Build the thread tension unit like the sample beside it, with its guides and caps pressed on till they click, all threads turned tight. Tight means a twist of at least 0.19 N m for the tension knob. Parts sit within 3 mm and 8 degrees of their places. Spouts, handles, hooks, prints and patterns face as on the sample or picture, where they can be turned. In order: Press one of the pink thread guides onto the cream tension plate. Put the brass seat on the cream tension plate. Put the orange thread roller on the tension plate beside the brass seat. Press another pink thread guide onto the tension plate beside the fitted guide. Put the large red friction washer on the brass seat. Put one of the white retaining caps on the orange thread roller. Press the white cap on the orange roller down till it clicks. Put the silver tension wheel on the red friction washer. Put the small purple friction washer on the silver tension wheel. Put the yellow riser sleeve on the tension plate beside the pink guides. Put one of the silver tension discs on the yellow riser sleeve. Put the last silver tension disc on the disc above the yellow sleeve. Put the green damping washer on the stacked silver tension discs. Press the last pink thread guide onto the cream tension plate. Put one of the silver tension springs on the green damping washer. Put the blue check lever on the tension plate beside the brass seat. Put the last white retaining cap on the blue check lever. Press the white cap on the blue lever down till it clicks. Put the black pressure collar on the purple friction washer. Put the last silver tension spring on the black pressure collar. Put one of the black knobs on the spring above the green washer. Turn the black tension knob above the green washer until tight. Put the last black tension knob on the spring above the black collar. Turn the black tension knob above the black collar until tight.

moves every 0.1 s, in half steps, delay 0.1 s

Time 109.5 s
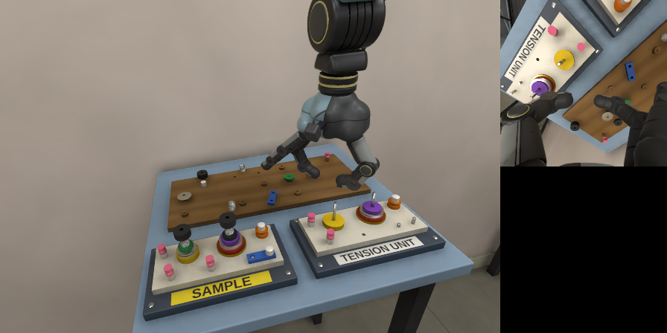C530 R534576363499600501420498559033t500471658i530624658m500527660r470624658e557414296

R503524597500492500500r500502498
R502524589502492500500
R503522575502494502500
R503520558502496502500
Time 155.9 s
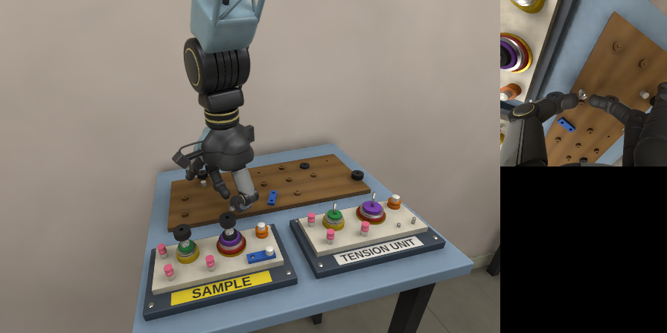C530 R485588363497600504438495578016t500480658i530625657m500518660r470625657e528428300

R502510500
hold
hold
Rt500502500m500498500
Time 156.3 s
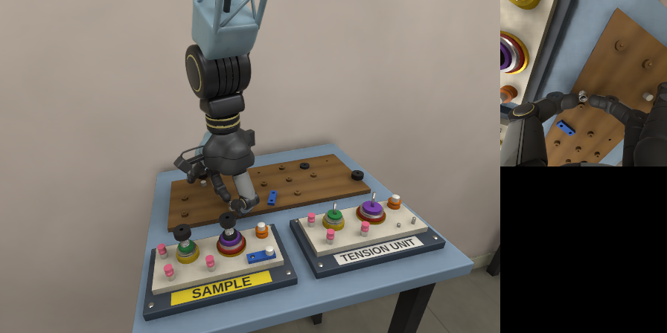C530 R485589363497600504438495578016t500480658i530625657m500518660r470625657e527429301

Rt500505500m500495500
Rm500495500
Rt500504500m500495500
Rt500499500m500498499
Rt500500498i500495504m500496497r500495505
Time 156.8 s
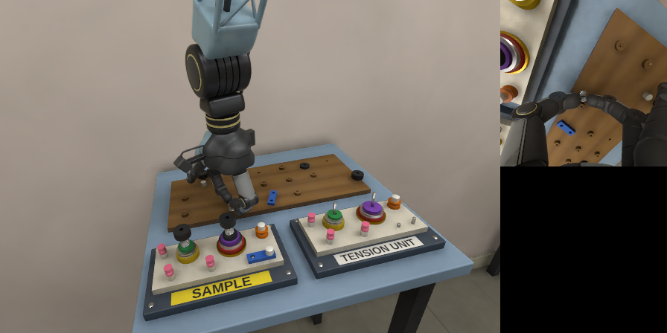C530 R485589363497600504438495578009t500483658i530625657m500515661r470625657e527429301

Ri500493506r500493506
Rt500502499i500493506r500493506
Ri500492506m500498500r500494505
Ri500493505r500494505
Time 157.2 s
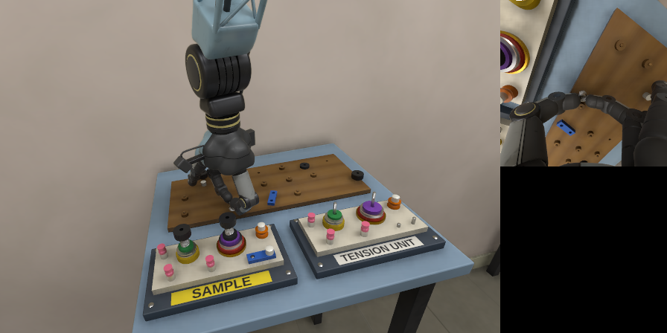C530 R485589363497600504438495578007t500482657i530618663m500513659r470618663e527429301

Ri500494504
Rt500502499i500494504m500497499r500499501
R500498498i500495503
R500492498i500495503
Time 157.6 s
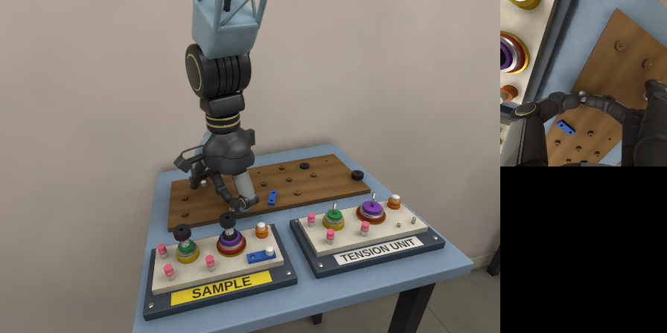C530 R485589363497600504438495578007t500483657i530610668m500513660r470614666e527429301

R506486497502496500500
R519478492502492500500t500503499r500499500
R544472482500486500500
R567466474500478500500
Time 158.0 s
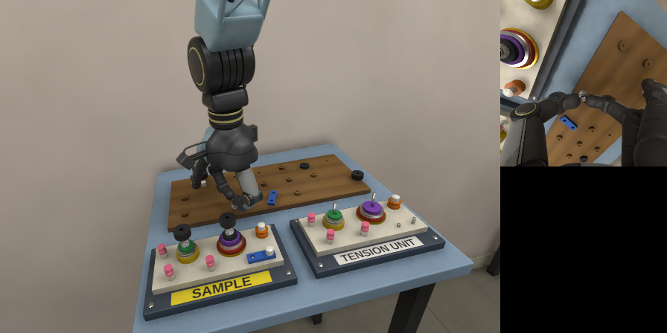C530 R488586362496600504435494576007t500483657i530606670m500513660r470613666e530427299

R587466466500472500500i500499501r500495503
R594466460500468500500m500496498r500493504
R598466461498468498500
R598466461498468498500
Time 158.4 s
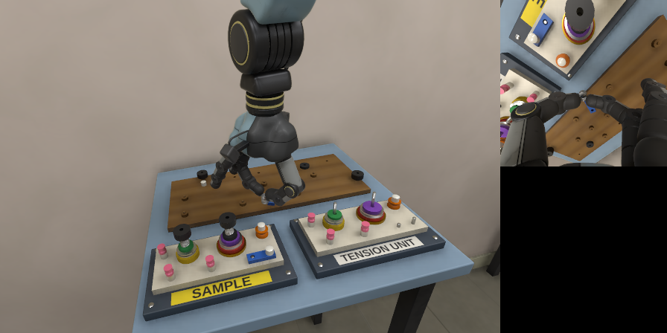C530 R506579355495600504421494561007t500483658i530606671m500513660r470608669e544418294

R596468460498468498500
R592470462498470498500
R579476469498474500500
R565484474500480500500
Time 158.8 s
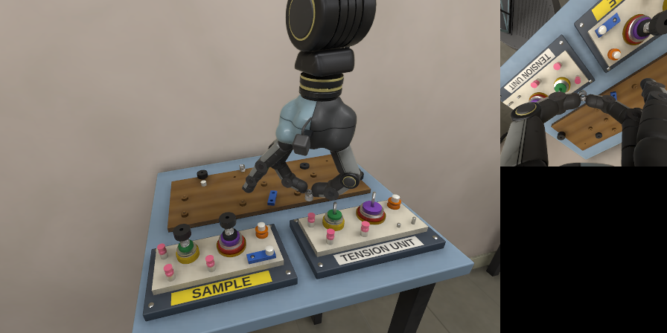C530 R525572347495600503409494542007t500483658i530606671m500513660r470606670e559410286

R544492482500486498500
R527500488498492498500
hold
R506502501
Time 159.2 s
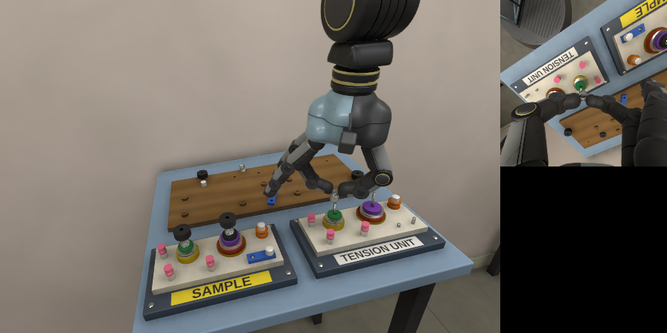C530 R533571343495600502406494533007t500483658i530606671m500513660r470606670e566407281

hold
hold
hold
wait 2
R500500500496500502500
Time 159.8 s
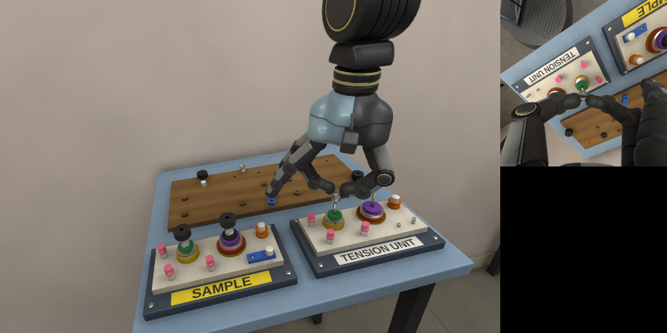C530 R534571343495600501406495533007t500483658i530606671m500513660r470606670e566407282

R500500502490500503500
R502500502481500506500
R502500504475500510500
R502500504473500512500
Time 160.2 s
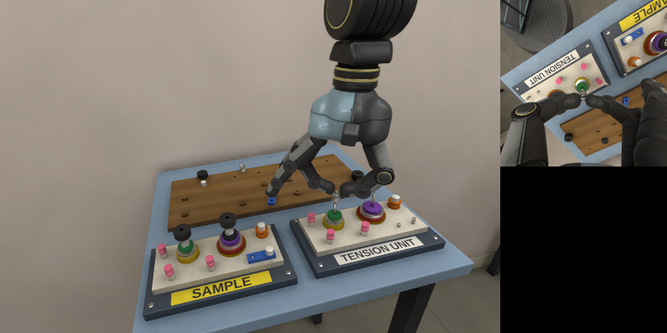C530 R534571343492599492406495534007t500483658i530606671m500513660r470606670e567408285

R500502504475500510500
R500502502481500506500
R500500502488500505500
hold
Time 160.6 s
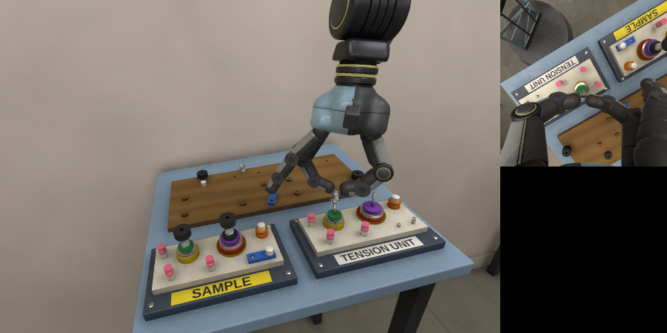C530 R534571343486596477406495535007t500483658i530606671m500513660r470606670e570411294

hold
hold
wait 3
R500502498
R500506498
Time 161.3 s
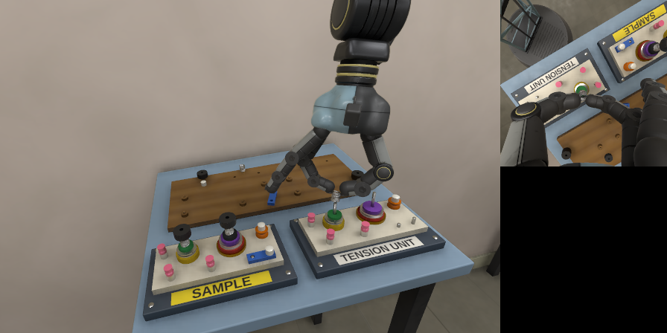C530 R534571344486596476406495535007t500483658i530606671m500513660r470606670e570412295

R498508498
R498506500
R500504500
R500506500
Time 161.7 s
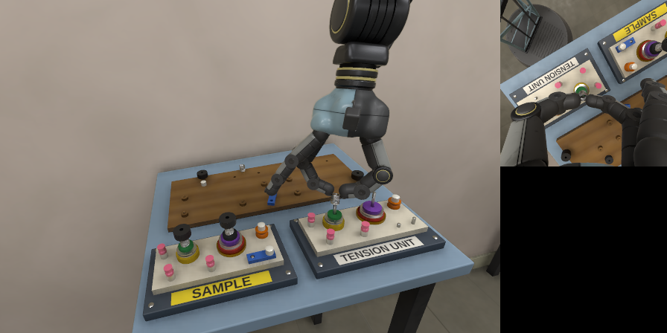C530 R533572343486596476406495535007t500483658i530606671m500513660r470606670e570413296

R500500500
hold
hold
hold
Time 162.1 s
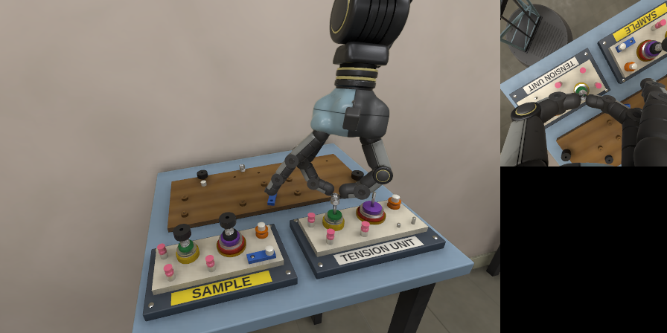C530 R533572343486596476406495535007t500483658i530606671m500513660r470606670e570413296

hold
hold
hold
R500498500
R500496500
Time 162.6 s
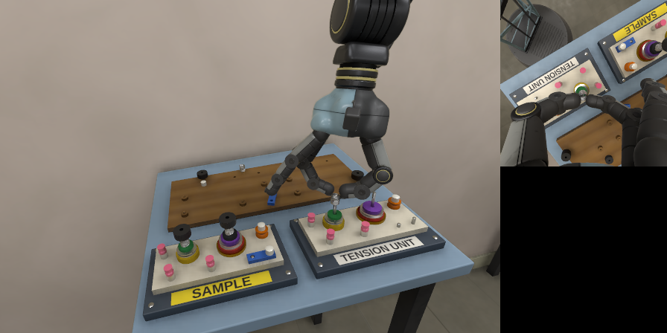C530 R533572343486596476406495535007t500483658i530606671m500513660r470606670e570413296

hold
R500502500
R500506500
R500506500
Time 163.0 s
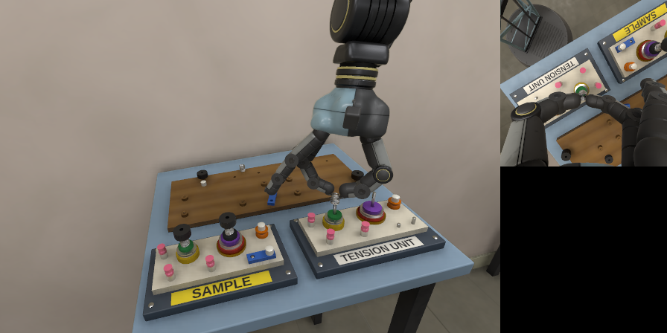C530 R533572343486596476406495535007t500483658i530606671m500513660r470606670e570412296

R500500500
hold
hold
hold
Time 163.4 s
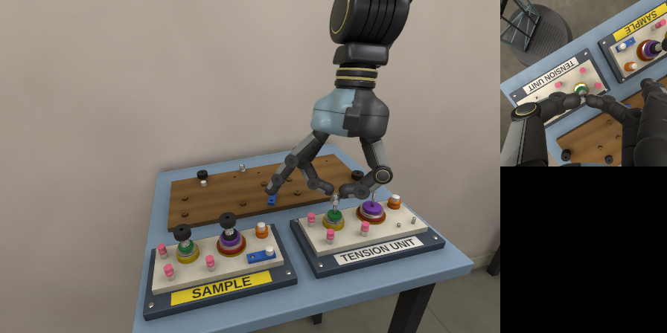C530 R533572343486596476406495535007t500483658i530606671m500513660r470606670e570413296

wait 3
R500498498
R500496498
R500496498
R500500500
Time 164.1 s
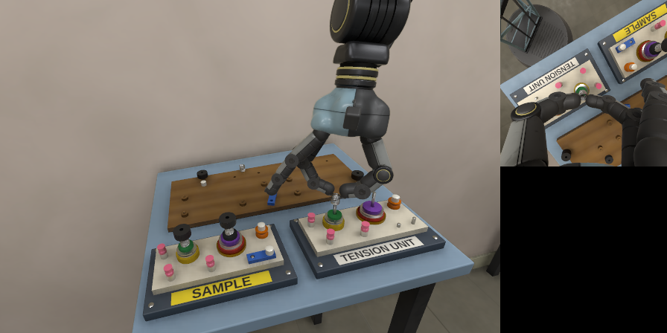C530 R533572343486596476406495535007t500483658i530606671m500513660r470606670e570412296

R500504500
R500506500
R500506500
R500500500
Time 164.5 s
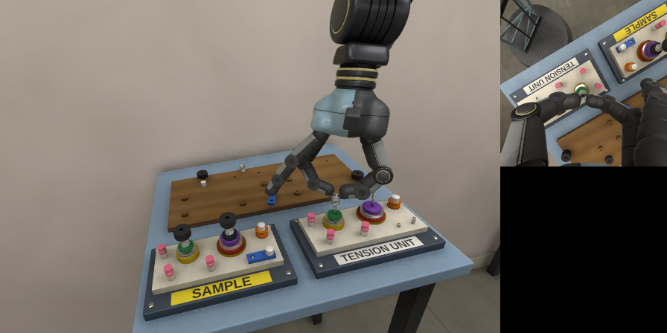C530 R533572343486596476406495535007t500483658i530606671m500513660r470606670e570412296

Rm500497499r500499501
hold
hold
hold
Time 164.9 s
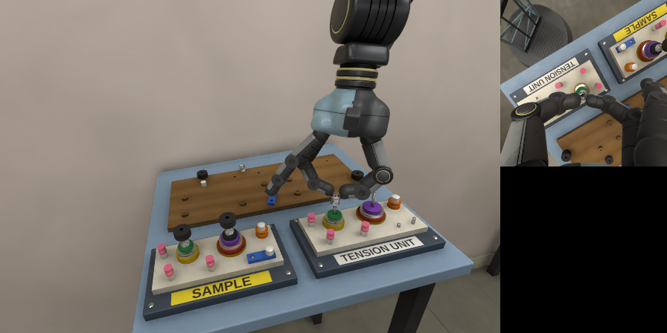C530 R533572343486596476406495535007t500483658i530606671m500514660r470606671e570412296

hold
hold
R502496504
R503496506
hold
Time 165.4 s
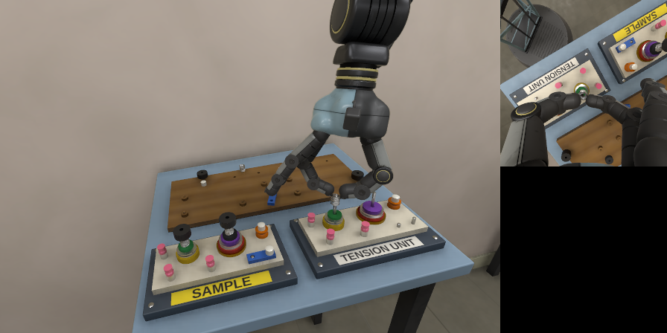C530 R534572343486596476406495535007t500483658i530606671m500514660r470605671e570412296

R502504500
R500506500
R500508500
R500506500
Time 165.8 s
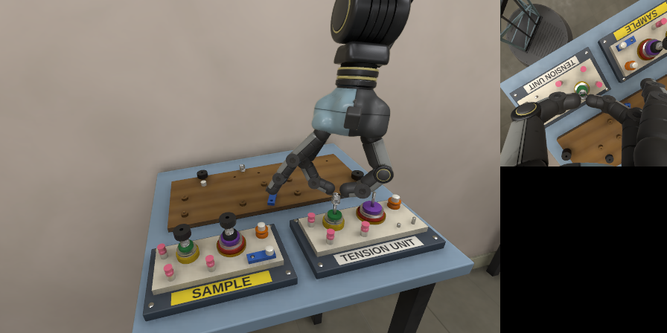C530 R534572344486596476406495535007t500483658i530606671m500514660r470605671e570413297

R500506500
hold
hold
hold
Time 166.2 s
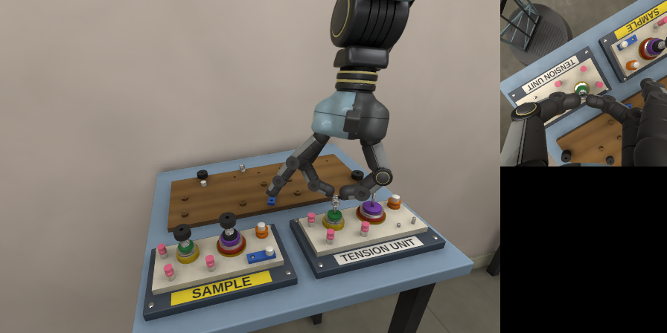C530 R534573344486596476406495535007t500483658i530606671m500514660r470605671e570413298

R500502498504500498500
R498504498510500497500
R499508494519502492500
R497512494525502490500
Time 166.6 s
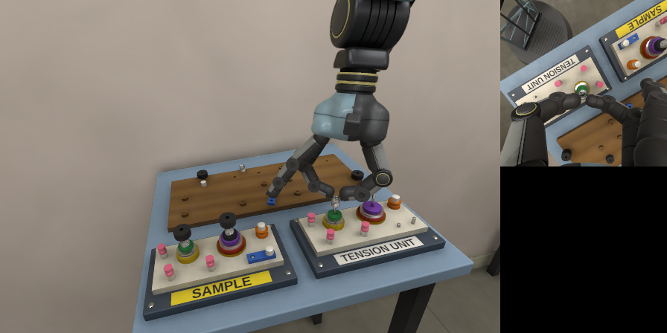C530 R534574344487597479406495535007t500483658i530606671m500514660r470605671e569413296

R497514494527502490500
R499512494525502490500
R498508496519500492500
R496504496512500495500t500502499m500497499
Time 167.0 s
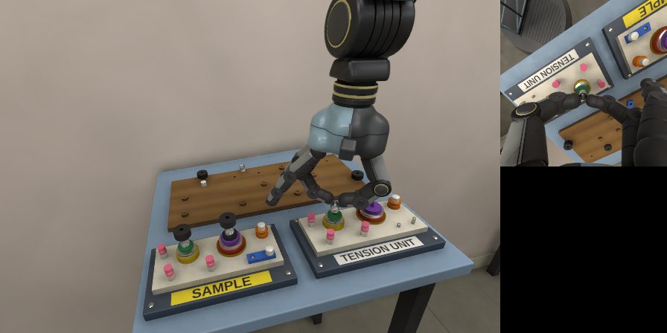C530 R534577343493600496407495535007t500483658i530606671m500514660r470605671e565410289

Rt500501500m500499500
Rt500499500m500501500
R500500500502500500500
Rt500498500m500502500
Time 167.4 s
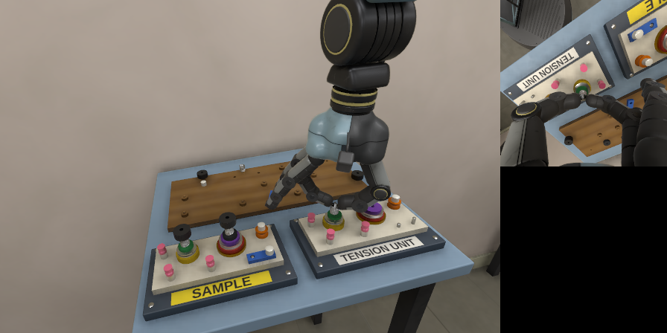C530 R533577343495600501406495535007t500483658i530606671m500514661r470605671e563409287

Rt500498500i500509494m500503500r500509495
Ri500514491r500514491
Ri500515489r500514490
Ri500510492r500507494
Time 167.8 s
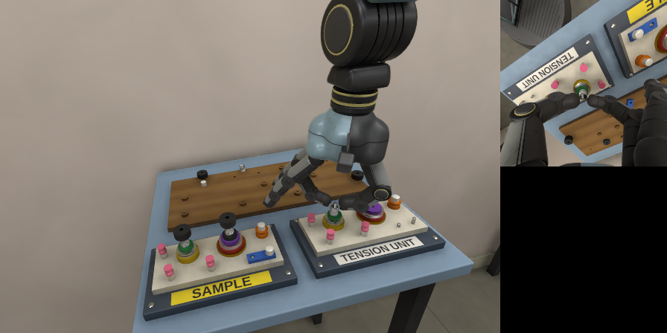C530 R533577343495600502406494535012t500482658i530613666m500516660r470614666e563409287

Ri500506495r500505495
Ri500504497r500504496
hold
Rr500503498
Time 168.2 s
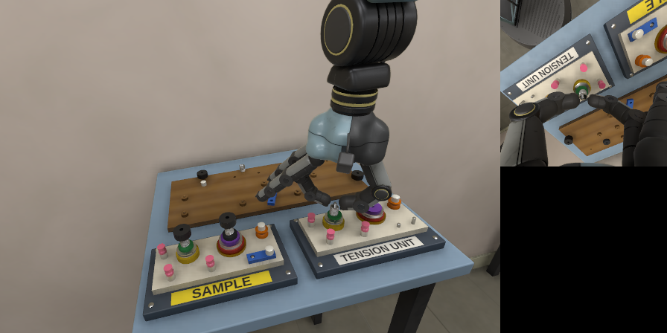C530 R533577343495600502406495535012t500481657i530624658m500517660r470622659e563409287

R500498500t500498501i500501499m500501500
R500488500m500502500
R495476506t500498500
R474478526500496500500
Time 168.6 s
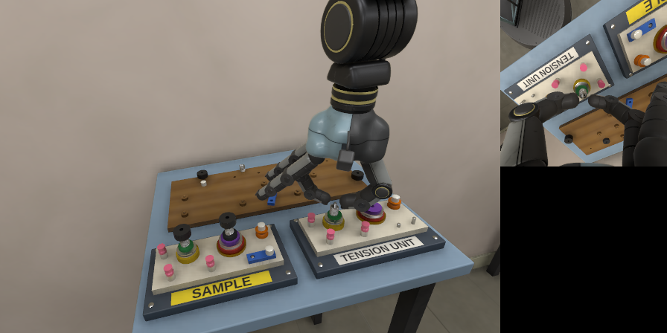C530 R533576343495600502406495535015t500480658i530623658m500518660r470625657e563409286

R450490548498492500500
R432510566498488500500
R427522572500488500500
R430530570502488500500
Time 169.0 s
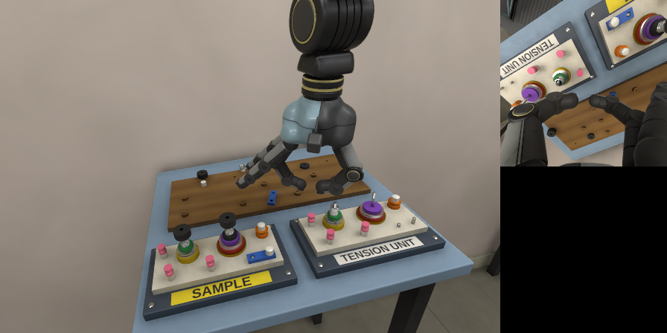C530 R523575353495600501404495529016t500479658i530623658m500519660r470625657e560411290

R432534566502488500500
R445536555502490500500
R458536540500492500500
R476532524
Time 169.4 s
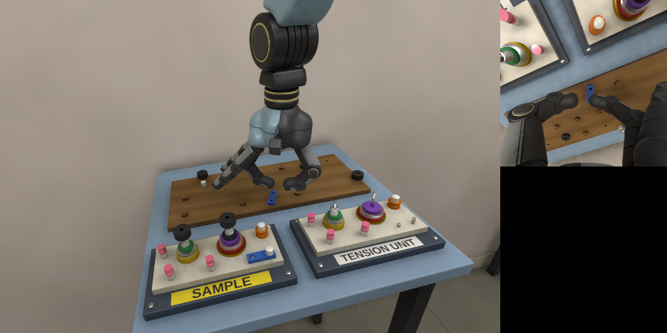C530 R510582366496600501402496522016t500479658i530623658m500519660r470625657e551420304

R489524511502498502500
R496512504
hold
hold
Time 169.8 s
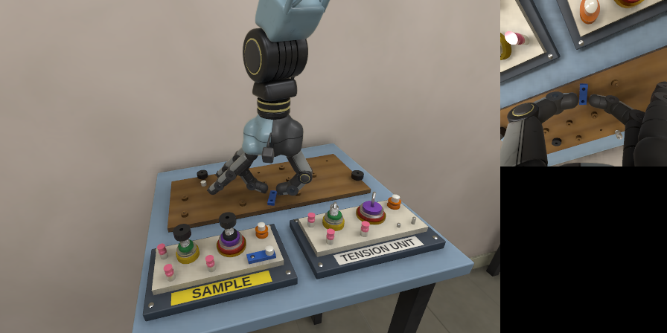C530 R507586368495600501402495520016t500479658i530623658m500519660r470625657e548425309

hold
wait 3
R500508498
R500518498
R500522500
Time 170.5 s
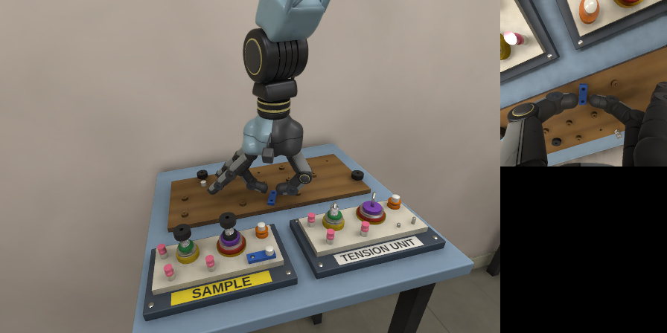C530 R507587368495600501402495520016t500479658i530623658m500519660r470625657e548425309

R500520500
R500514500
R500508500
R500504500
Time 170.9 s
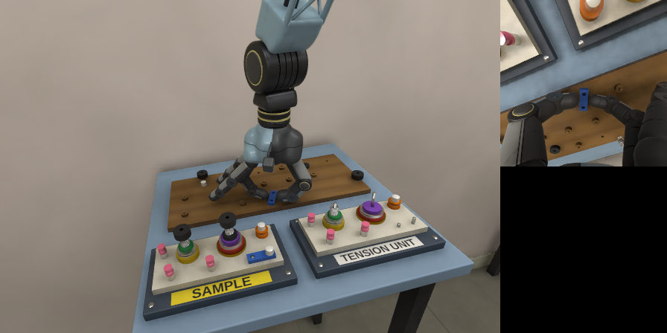C530 R507591368495600501402495520016t500479658i530623658m500519660r470625657e547427311

Rt500502500m500498500
Rt500506500m500494500
hold
R500498500m500494499
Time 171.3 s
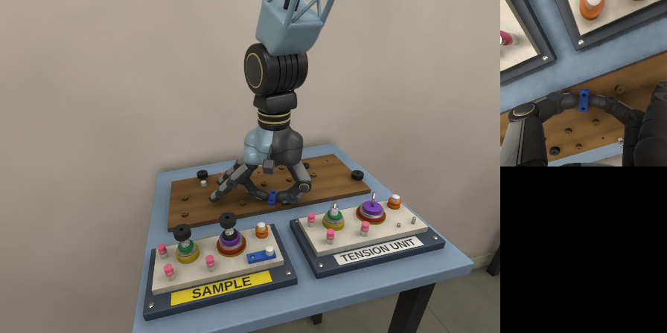C530 R507592368495600501402495520013t500481658i530623658m500517661r470625657e546427311

Rt500499499i500501499m500498498
Rt500500499i500498501m500497498r500497503
Rt500501499i500496503m500496498r500495505
Ri500497503m500497499r500494505
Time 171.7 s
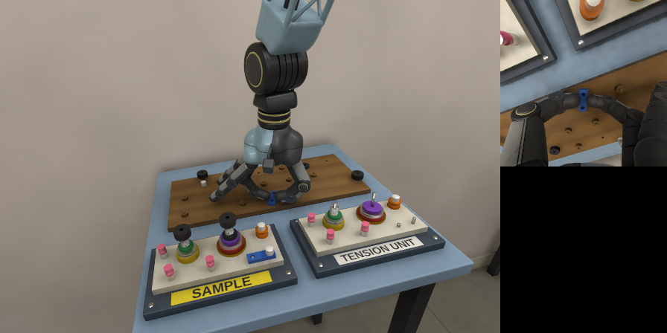C530 R507591368495600501402495520008t500482658i530622660m500514660r470624657e547427311

Ri500499500r500495504
Rt500502499i500501499
Ri500499500r500501499
Ri500495504r500502498
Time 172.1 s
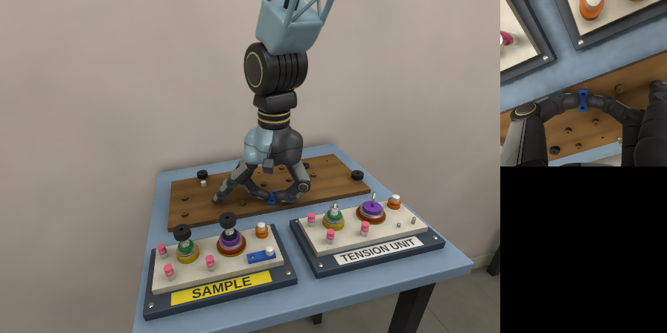C530 R507591368495600501402495520008t500483658i530616664m500514660r470615665e546427311

R500500500i500494504r500502498
R500498500i500494504r500502498
Ri500497502
R500496500i500497501
